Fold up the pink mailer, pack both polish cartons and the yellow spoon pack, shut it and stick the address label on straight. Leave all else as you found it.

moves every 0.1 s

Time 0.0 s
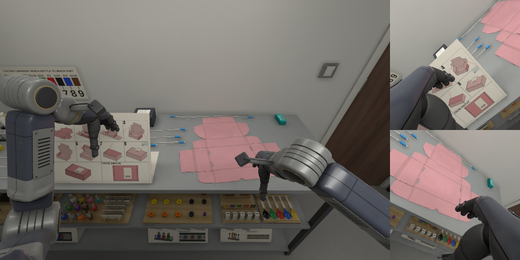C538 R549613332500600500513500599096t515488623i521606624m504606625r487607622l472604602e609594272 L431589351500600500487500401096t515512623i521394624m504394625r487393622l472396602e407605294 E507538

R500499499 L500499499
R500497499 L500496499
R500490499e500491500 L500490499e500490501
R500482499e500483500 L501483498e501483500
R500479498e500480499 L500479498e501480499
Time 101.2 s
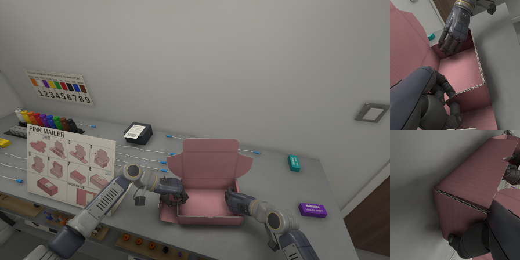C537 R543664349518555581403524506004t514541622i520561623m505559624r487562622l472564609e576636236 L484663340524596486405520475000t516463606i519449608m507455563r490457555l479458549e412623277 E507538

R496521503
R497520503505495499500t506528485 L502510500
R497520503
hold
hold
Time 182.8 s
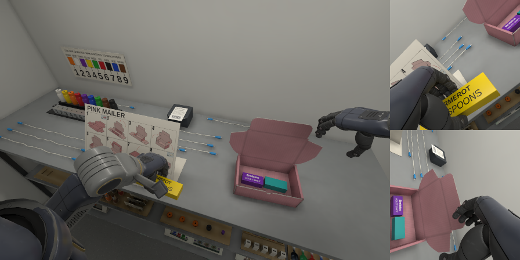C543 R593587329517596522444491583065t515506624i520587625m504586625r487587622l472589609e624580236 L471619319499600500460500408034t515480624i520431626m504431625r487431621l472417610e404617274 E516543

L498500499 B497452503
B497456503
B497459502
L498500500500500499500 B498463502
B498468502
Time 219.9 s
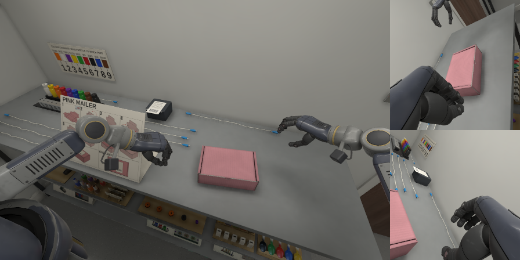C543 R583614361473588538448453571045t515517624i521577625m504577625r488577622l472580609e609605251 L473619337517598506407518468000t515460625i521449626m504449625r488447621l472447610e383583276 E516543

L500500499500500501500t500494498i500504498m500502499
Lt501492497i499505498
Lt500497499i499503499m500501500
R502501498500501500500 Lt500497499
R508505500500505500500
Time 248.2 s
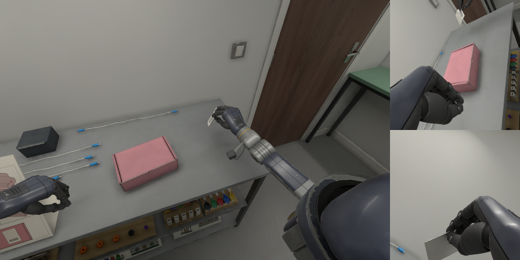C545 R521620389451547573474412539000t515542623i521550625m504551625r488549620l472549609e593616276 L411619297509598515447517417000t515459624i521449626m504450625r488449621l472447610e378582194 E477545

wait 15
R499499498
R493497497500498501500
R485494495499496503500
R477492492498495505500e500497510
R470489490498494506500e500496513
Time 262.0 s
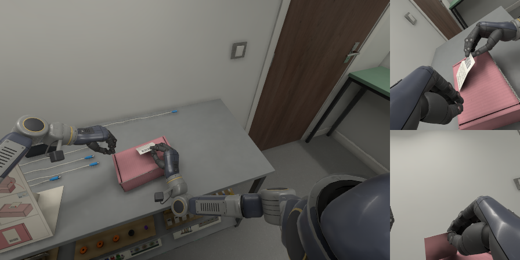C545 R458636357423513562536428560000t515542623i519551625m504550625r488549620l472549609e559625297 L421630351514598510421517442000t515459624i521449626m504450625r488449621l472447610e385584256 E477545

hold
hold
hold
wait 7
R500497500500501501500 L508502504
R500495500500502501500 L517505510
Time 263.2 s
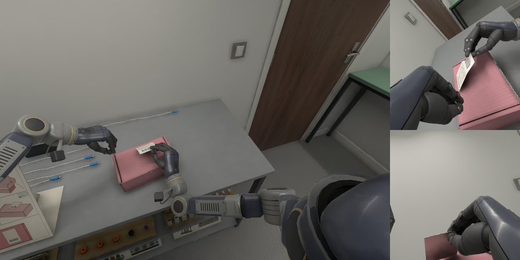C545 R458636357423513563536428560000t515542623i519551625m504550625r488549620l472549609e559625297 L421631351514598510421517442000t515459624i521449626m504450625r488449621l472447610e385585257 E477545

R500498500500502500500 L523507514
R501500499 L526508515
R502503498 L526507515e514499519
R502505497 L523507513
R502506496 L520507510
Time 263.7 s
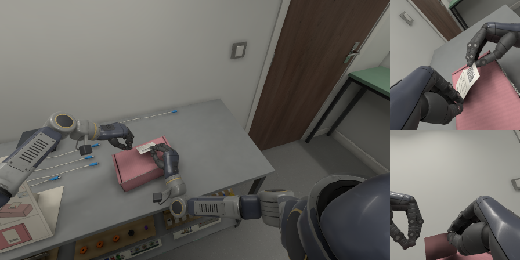C545 R458637357424513564538428559000t515542623i519551625m504550625r488549620l472549609e558626296 L434635359514599510421517442000t515459624i521449626m504450625r488449621l472447610e392585266 E477545

R502507495498500499500 L518508508
R503509496 L519509508
R502509496498500499500 L521510508
R502508496497500498500 L520510508
R502508497497500498500t504511496m500498499 L518509507
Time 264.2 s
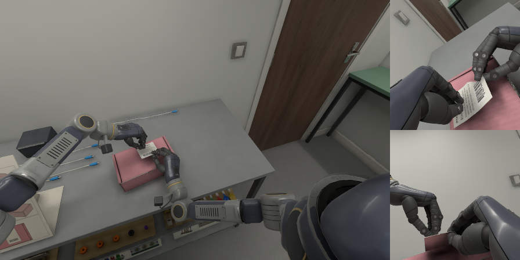C545 R459642355425517564536430562000t515542623i519551625m504550625r488549620l472549609e559627294 L445641365514598510421517442000t515459624i521449626m504450625r488449621l472447610e399588272 E477545

R501505498498500499500e500500502 L516509506e512500510
L513509504
L509509502
L505510500
L502509499
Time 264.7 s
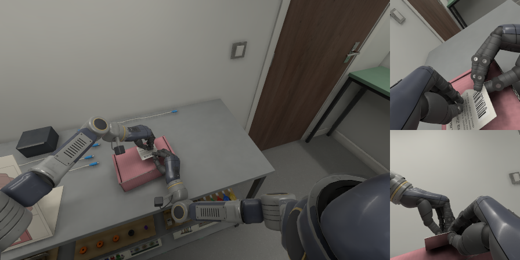C545 R459643355425519563535431563000t514542623i519551625m503551625r488549620l472549609e559626294 L451646368514598510421517442000t515459624i521449626m504450625r488449621l472447610e404589275 E477545

L500508498
L501508497t503482492i499511495m501505497
L501508497t505467482i498520490m501509495
Lt507460474i498525486m501511493
hold
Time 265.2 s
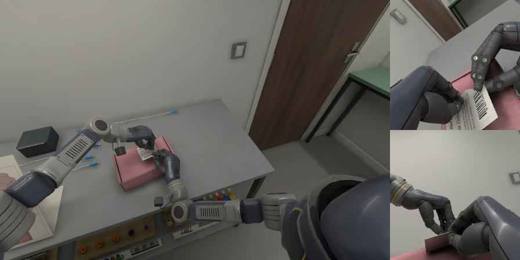C545 R459643355425519563535431563000t514542623i519551625m503551625r488549620l472549609e558626295 L451647369515598511421519441000t514453622i521450625m504451624r488449621l472447610e404590276 E477545

Rt504508497i501490496m500498499 L500508496t507465477i497524487
Rt501503499i501497499m500499500 L500509496m500511494
Rt500499500i500501500m500501500r500501500l500501500 L500510496
Rt500498500i499503500m500502500r500503500l500503500
R500499499499500500500t500497500i499504500m500503500r500504500l500504500
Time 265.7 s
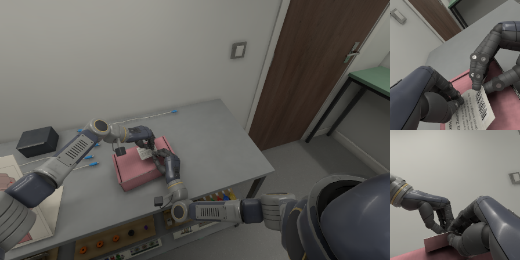C545 R459643355425519563535431563000t513540624i519552625m503552625r488551621l472550609e558626295 L451647369515598511421519441000t513450621i522450625m502452624r488449621l472447610e405591276 E477545

R501499498496500498500t501496500i499505500m500504500r500504500l500505500 Lt504487493i499512495m502504498
R501500497493500496500t502486500i500513500m500514500r500514501l500514500 Lt503492496i499509497m502502499
R501500497490500495500t502484500i501511500r500511500 Lt502497498i499505499m501501500
R501498497488500493500t502484500m501509500r500511500
R501497496486500492500t503488501i502503501r499505500l500507500e509500493 Lt500505501i499500500m500499502
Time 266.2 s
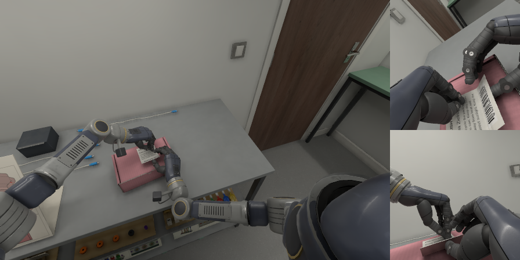C545 R460644355428534560531438572026t512525623i520565625m503566625r488565621l472565609e562627291 L451648368514598511421518442000t514453621i523451625m503453623r488449621l472447610e404591276 E477545

R500496495485500492500t504492501i501501500e508500495 Lt499505500i500499500m500497502
R501495493487499493500t505496501
R502494491489499494500t505498500 Lm499496502
R504494489490499495500t505501500 Lt501487495i499507497m499500501
R506496491491500496500t500507500 Lt504472485i498515492m500504498
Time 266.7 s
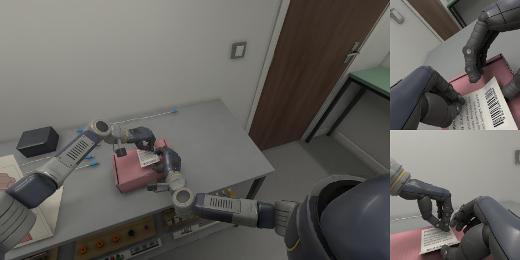C545 R461643351433556549523454586033t517518624i521566625m504567625r487567621l472570609e566627289 L452648368514598511421518442000t514455620i523452625m504454623r488449621l472447610e405591276 E477545

R503498495495500497500t498508500 Lt506465478i497520489m501507496
Lt507467479i498520488
R500500500 Li502522488
hold
R501498498t499495500i500506500m500505500r500505500l500505500 Li499520489
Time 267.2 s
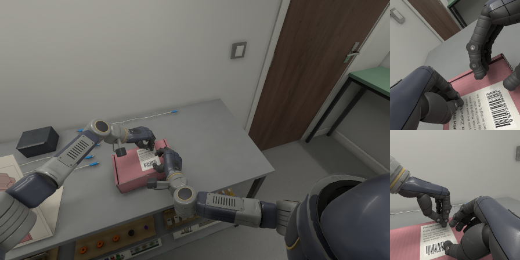C545 R462642350434560546522457588025t516526624i521566625m504567625r487567621l472570609e567627289 L452648368515598511421518442000t512449620i520453624m502451623r488449621l472447610e405591276 E477545

R507489493t499487500i500514500m500514500r500513500l501513500 Lt507473482i500518491
R515479490501499499500t500484500i500517500m500517500r500514501l501514500 L499504498t505479488i500514494m502506498
R525474497505495494500t500488500m500512500r500512500 L499503498t504487492i501509496m502504499
R532474508509491489500l500504500 L500503497t503495496i503505498m501502500
R536476517512487485500l500503500 L504503488499501500500t501503499i504500500m501501501
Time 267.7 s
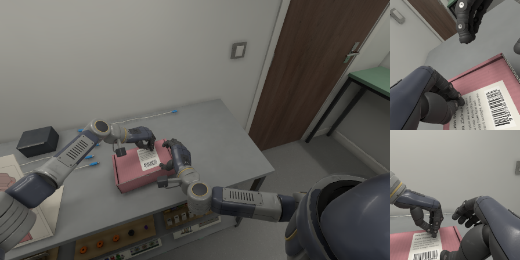C545 R472632349437562546512449585059t515510624i521584625m504584625r487584622l473585609e580618293 L451648368514598511421518442000t514449619i524453624m503450624r488449621l472447610e405591276 E477545

R538477520514485483500 L509503477499502500500t499508502i500496502m500499502
R538477521514485483500 L510503472500503500500t499507502
R537477521514486483500 L510502470499504500500t498506501i500497501e486502486
R537476521515486483500 L510502471499503500500
R536478521514486483500 L508502473499503500500i501498501
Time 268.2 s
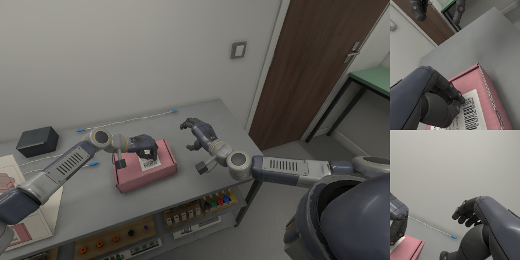C545 R494619361446569547470431566060t515509624i521584625m504584625r487585621l473587609e603587297 L456648355514598510418518446000t514454619i524449626m503452624r488449621l472447610e396592268 E477545

R530482517511488486500 L498502475
R523486513509490489500 L487501481
R513492507505495494500 L482502494499501500500i499501500
L481502507t501486495i498509497m501505498
R499500499500500500500 L482502517t504471485i497517492m501509495e508496512
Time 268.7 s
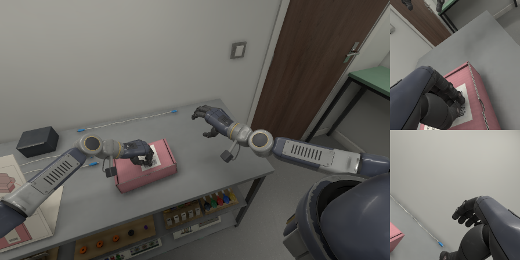C545 R504613367451572549449430551060t515509624i521584625m504584625r487585621l473587609e609579291 L451648350515598509417518448000t513456620i524451625m503450625r488449621l472447610e393594263 E477545

L485502522t505468481i496519490m501510494e512494517
L487502524t503478487i500514493m501508496e515495519
L488502524t504485492i504507498m502506498e518496520
L489498520t503494496i505501500m502504499e516495517
L490493513t502502499i506497501m502502500e509492511
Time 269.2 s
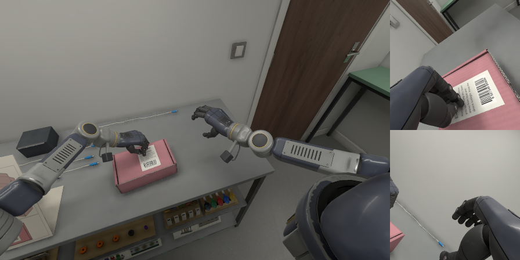C545 R504614367451572549449430551060t515509624i521584625m504584625r487585621l473587609e609579291 L444648363515598509417517447000t511452619i522455624m502449625r488449621l472447610e400591272 E477545

L490484502t499507501i502494502m501501500e497491502
L490475490t499505501e485490491
L485471477i501494502e475491480
L481471470e472491474
L481475472t500495498i500501499m501502499
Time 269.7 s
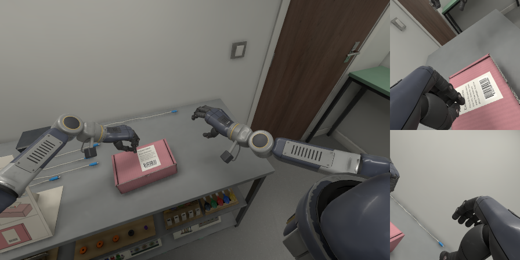C545 R504614367451572549449430551060t515509624i521584625m504584625r487585621l473587609e609579290 L437635356514599509417517447000t511458619i523451625m502449626r488449621l472447610e391586265 E477545

L485481478t502479490i498511495m501507496
L492490488t504466480i497518491m502511494
L498497496500500500500t503473485i498510495m501510495
Lt502484491i500502499m503509495
R500499499 Lt501495497i503500500m503508496
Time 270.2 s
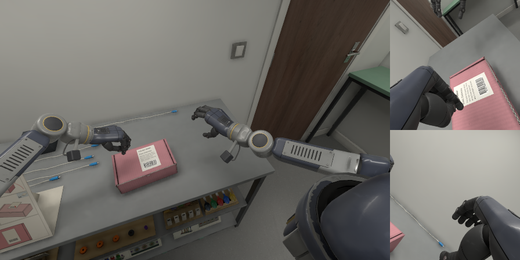C545 R504614367451572549449430551060t515509624i521584625m504584625r487585621l473587609e609579290 L434630350515598509417517447000t509448616i518459622m500446627r488449621l472447610e386585259 E477545

L500499499t501503502i504496502m503507497
Lt498512505i502491503m502504498
R499499498 L499499499
L499499499
R499500498 L499499499t499504502m501503499
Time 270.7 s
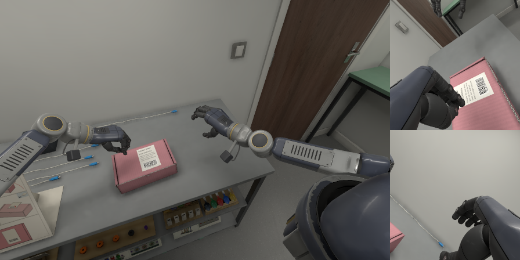C545 R504613367451572549449430551060t515509624i521584625m504584625r487585621l473587609e609579291 L433630351515599509417517447000t510455620i523455624m503448626r488449621l472447610e386584259 E477545

hold
hold
Li501496501
L496497492501498499500t499506501i501493502m500499499r499497501l499498500
R500499499 L488494482502494499500t499519503i502482504m499486501r499489501l498488502
L480491472502490498500t499533503i502467503m499471502r499472501l499475501e481502462
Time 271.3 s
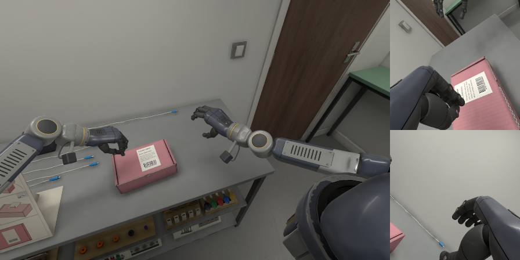C545 R504614367451572549449430551060t515509624i521584625m504584625r487585621l473587609e609579290 L431629347515598511419519444000t509462622i523451625m503445626r487445622l471443610e383585254 E477545

L475489464503487497500t501531501i501467501m501473500r500470499l501473500e479502450
L472488460503485497500t502520500i500476498m501485498r501479499l501481498e482503443
L472488459503485497500t503508500i498488498m501492498r501491499l502489498e488504442
L472487460503485497500l501495499e494503442
L472487461503485497500t502500500i498499499e499503442
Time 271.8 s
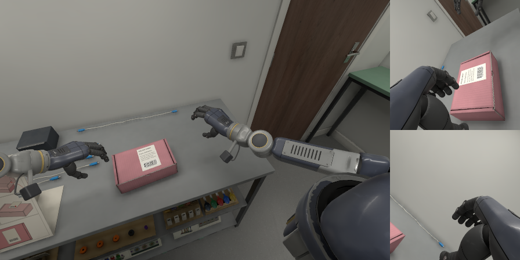C545 R504613367451572549449430551060t515509624i521584625m504584625r487585621l473587609e609579291 L417623329516597521437526427061t511492623i523416626m503418626r488416622l472414610e375587223 E477545

L473488461503485497500t502499500e504502444
L473489461503485497500e510504446
L476489465502487498500e512502453
L481491472502489498500t501499501e512501464
L487494482501493499500
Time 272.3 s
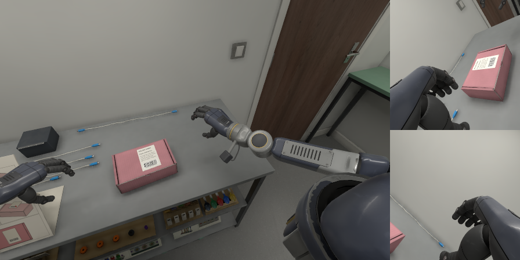C545 R504614367451572549449430551060t515509624i521584625m504584625r487585621l473587609e609579291 L402616309513594531462534414061t514492624i522416625m503416626r488416622l473413609e380588195 E477545

L495498492m501500499
Lt501499500i499500500
hold
L500499499500500500500t501500500
hold
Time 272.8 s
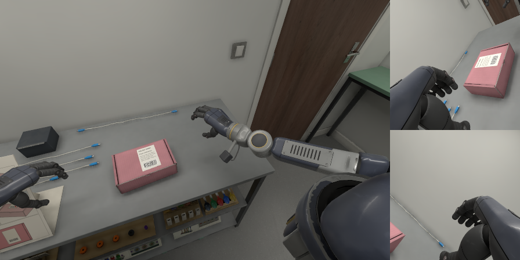C545 R504614367451572549449430551060t515509624i521584625m504584625r487585621l473587609e609579291 L400616307513594531464534413060t515490624i521415625m504416625r488416622l473413609e381588192 E477545

hold
hold
hold
hold
hold
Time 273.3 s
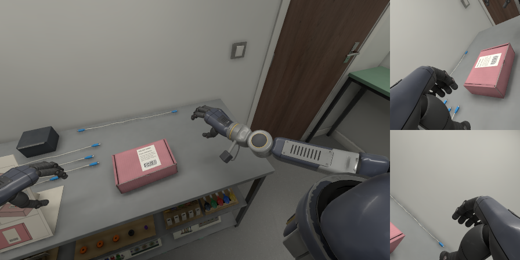C545 R504614367451572549449430551060t515509624i521584625m504584625r487585621l473587609e609579291 L400616307513594532464534413060t515491624i521415625m504416625r488416622l473413609e381588192 E477545

hold
hold
hold
hold
hold
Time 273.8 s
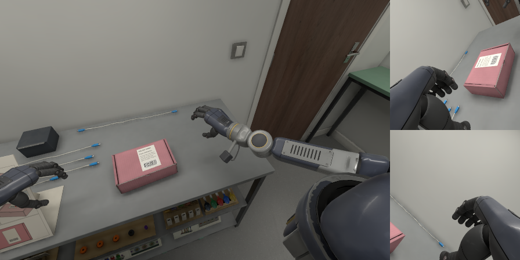C545 R504614367451572549449430551060t515509624i521584625m504584625r487585621l473587609e609579291 L400616307513594532464534413060t515491624i521415625m504416625r488416622l473413609e381588192 E477545

done
